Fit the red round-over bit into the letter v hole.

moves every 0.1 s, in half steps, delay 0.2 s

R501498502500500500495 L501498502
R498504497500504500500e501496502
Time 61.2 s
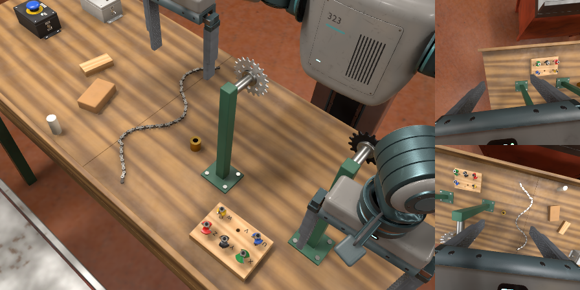C552 R486636409500600500421500561128e443608471 L551647306500600500421500561128e628616313

R490512487500510500490e502490506
R483524468500518500500e504484505
R480538445500526500490e510476493
R488552419500532500500e518464474
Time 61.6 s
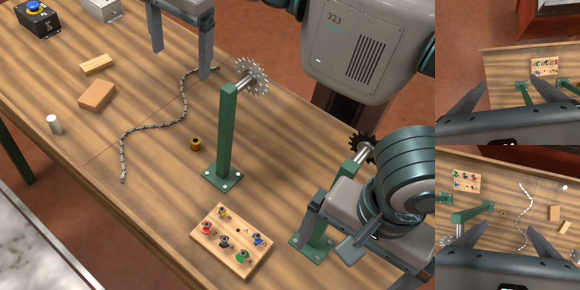C552 R484638407500600500423500564113e443606472 L551647306500600500421500561128e628616313

R501562399498536501491e524464449
R517566387498536501500e526480422
R527570384497538502490
R535572385498538501500
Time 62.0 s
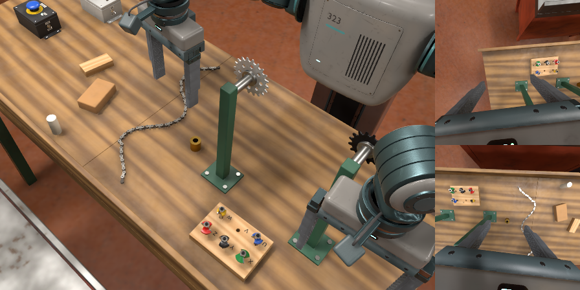C552 R483647393500600501437500578094e447601466 L551646306500600500421500561128e628616313

R539576387498538501490
R542578387497536500500
R543580389497536500490
R545580390497536500500e544532396
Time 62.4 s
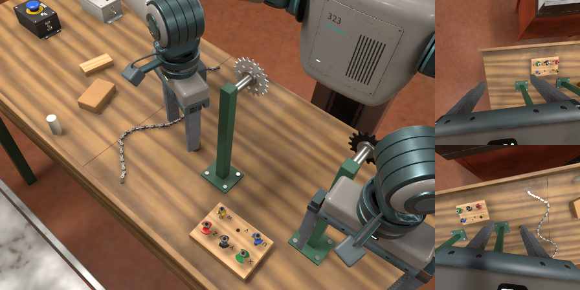C552 R489659374500600501455499589074e451604449 L551647306500600500421500561128e628615313

R547580391498538501491
R545576398497538502500
R545574408497538502495
R537566429496532501500
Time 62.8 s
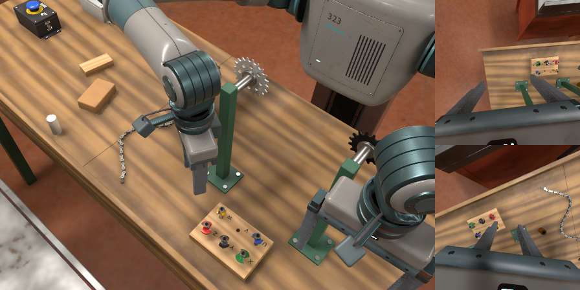C552 R496673356500600501474499597055e459608432 L551647306500600500421500561128e628615313

R526558452497528500500
R515542476497518500500
R507528490
R503514498
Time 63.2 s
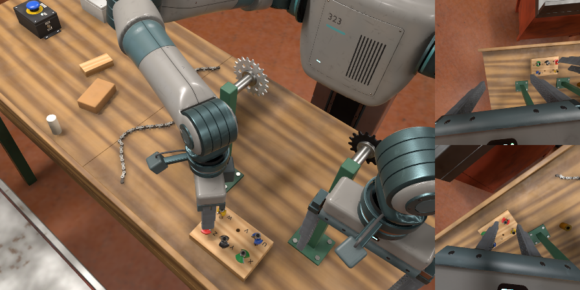C552 R500683346500600501491499600050e464613423 L552647306500600500421500561128e628615313

hold
hold
hold
hold
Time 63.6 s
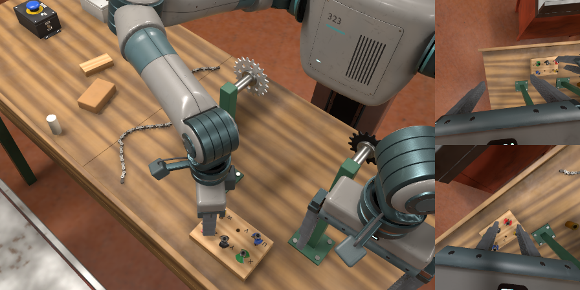C552 R501685346500600500492500600050e464615423 L552647306500600500421500561128e628615313

hold
R501498504
hold
R501496504
R501496504
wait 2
R500498503
R500498503500502500492
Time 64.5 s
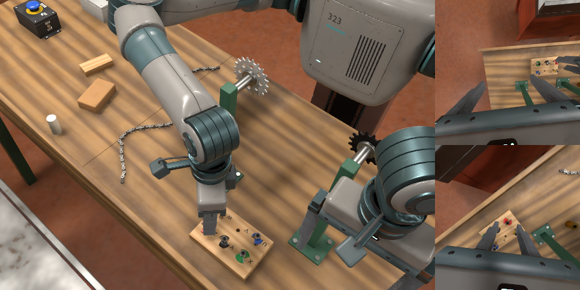C552 R501684346500600500492500600050e464614423 L552647306500600500421500561128e628616313

R497508502
R495522504
R494542502500500500500
R497560502
R498562501
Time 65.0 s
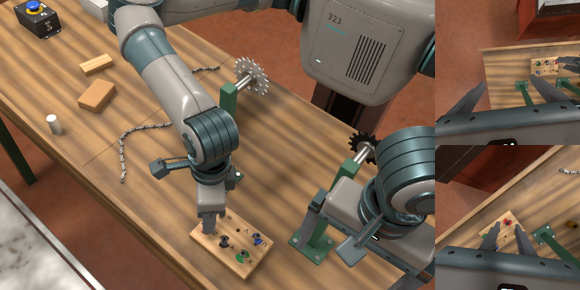C552 R500686346500600500493500600042e463616423 L552647306500600500421500561128e628616313

R500548503
R500528503
hold
hold
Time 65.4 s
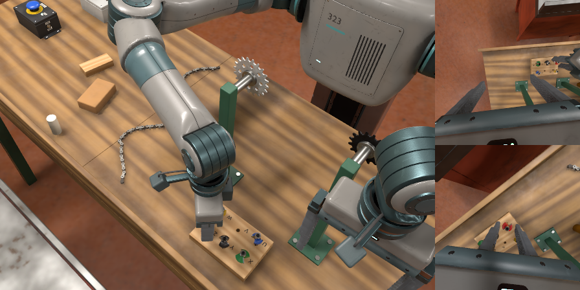C552 R500696346500600500492500600042e463621423 L551647306500600500421500561128e628616313

R500500503500500500460
R501498502500500500460
R501498502500500500471
hold
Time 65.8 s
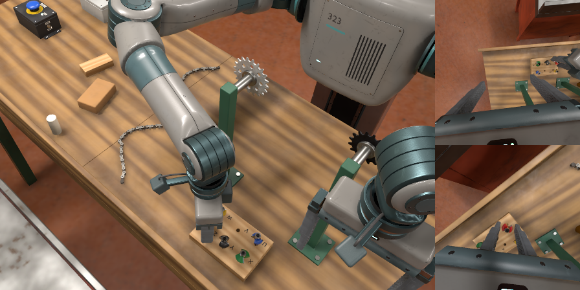C552 R500697346500600500492500600029e463622423 L552647306500600500421500561128e628616313

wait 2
R501490502
R500482503
R500468503
R502460503
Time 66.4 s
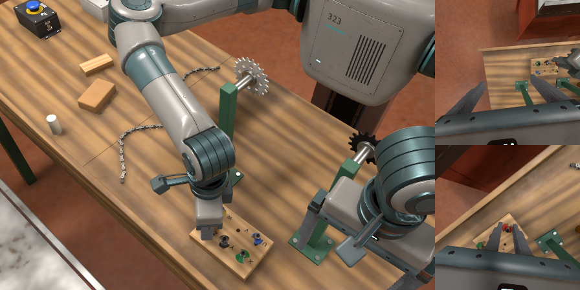C552 R500696346500600500492500600029e463621422 L551647306500600500421500561128e628616313

R514454505e509474496
R529456505e514470492
R552466508
R566478510
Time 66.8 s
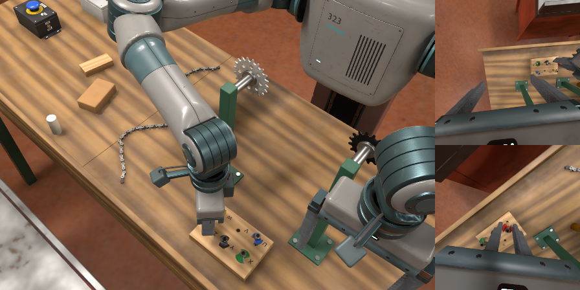C552 R502689346500600500492500600029e464617423 L551647306500600500421500561128e628615313

R571492511
R566502510
R553512510
R539518508
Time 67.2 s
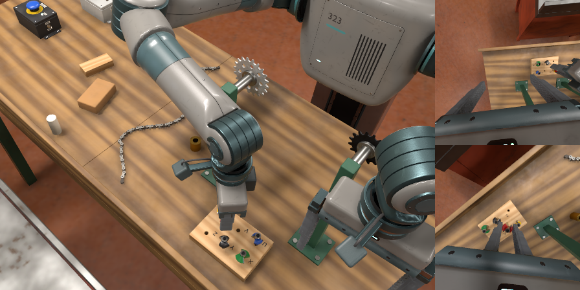C552 R512687348499600500492500600029e467614420 L552647306500600500421500561128e628615313

R522518506
R510516503
hold
hold
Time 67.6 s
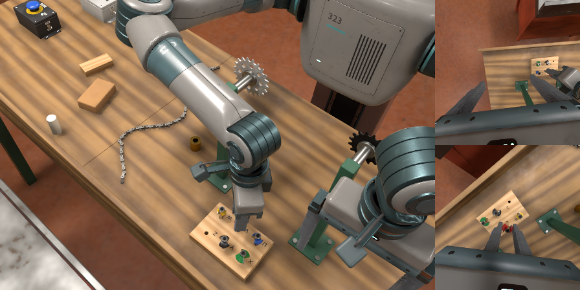C552 R517690348500600500492500600029e468616418 L552647306500600500421500561128e628615313

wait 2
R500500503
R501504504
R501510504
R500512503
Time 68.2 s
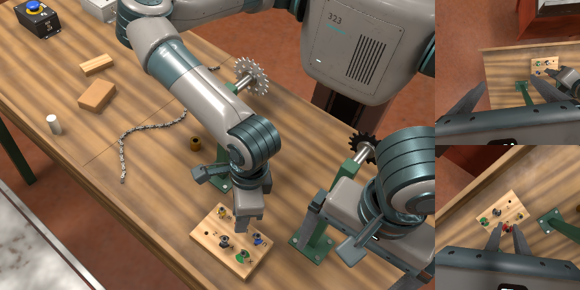C552 R517691348500600500492500600029e468616417 L552647306500600500421500561128e628615313

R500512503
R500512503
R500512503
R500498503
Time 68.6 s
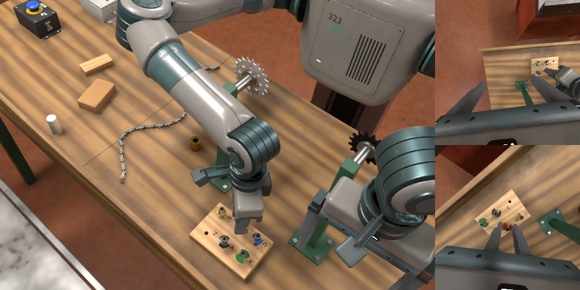C552 R517693348500600500492500600014e468617417 L552647306500600500421500561128e628615313

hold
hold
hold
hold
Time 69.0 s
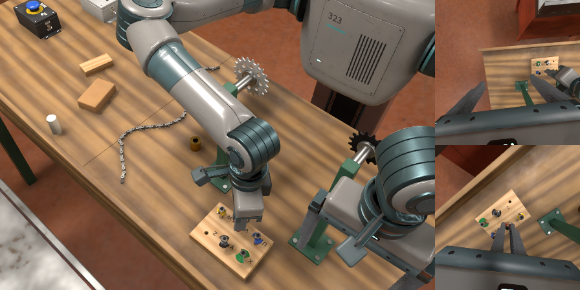C552 R517692348500600500492500600012e468617417 L552647306500600500421500561128e628615313

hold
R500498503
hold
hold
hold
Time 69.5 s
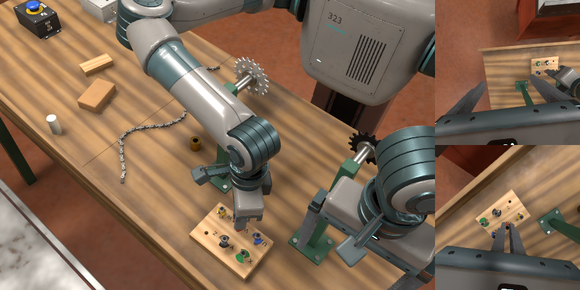C552 R517692348500600500492500600011e468617417 L552647306500600500421500561128e628615313

hold
R500498503
hold
hold
hold
R500498503500500500531
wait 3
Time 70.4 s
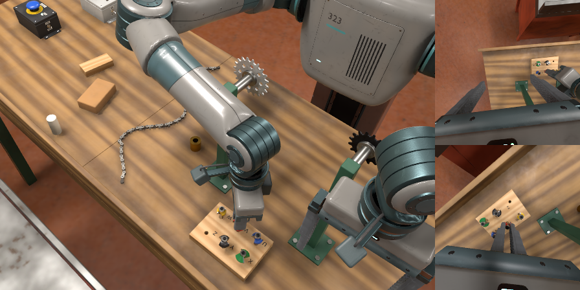C552 R517692348500600500492500600042e468617417 L552647306500600500421500561128e628615313

R500496503
R502488503
R502474503
R501450504
R500428503500500500528
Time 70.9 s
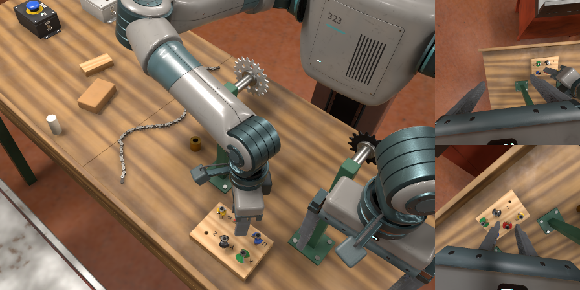C552 R517690348500600500492500600042e468616417 L552647306500600500421500561128e628615313

R500412503
R500412503
R500426503
R500446503
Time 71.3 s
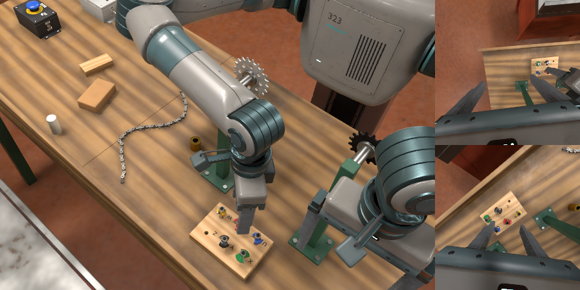C552 R517678348500600500492500600070e469610419 L552647306500600500421500561128e628615313

hold
R500486503
hold
hold
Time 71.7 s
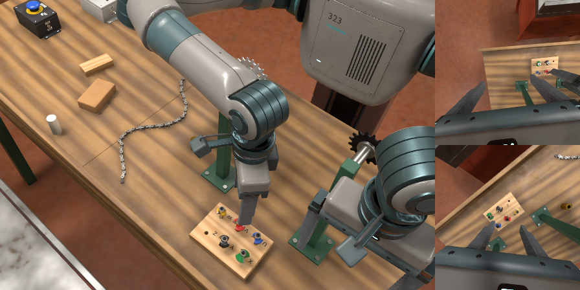C552 R517672348500600500492500600070e470606419 L552647306500600500421500561128e628615313

hold
hold
hold
hold
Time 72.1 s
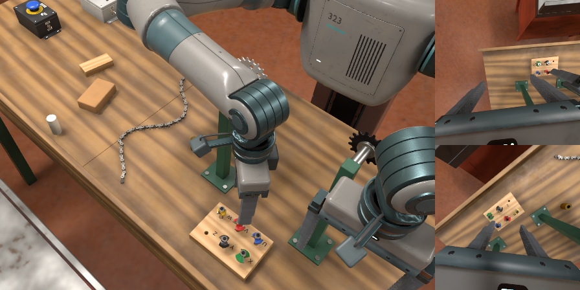C552 R517672348500600500492500600070e470606419 L552647306500600500421500561128e628615313

hold
hold
hold
hold
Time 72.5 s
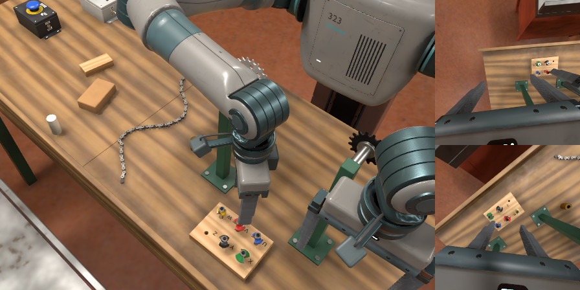C552 R517672348500600500492500600070e470606419 L552647306500600500421500561128e628615313

done
